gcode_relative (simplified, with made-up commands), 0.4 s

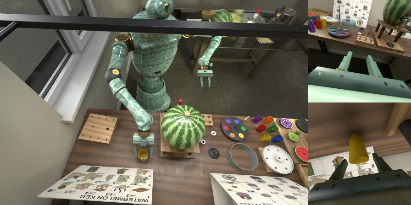R 761 -363 79, 60 -30 -74, 44 90 0, 76. L 479 247 96, 87 -39 -32, -42 -91 -2, 44. Base. Camera 958 -393 877, -51 23 -83, 40 92 1

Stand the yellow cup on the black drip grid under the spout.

T1 G91 G1 X0.0 Y0.5 Z-17.5
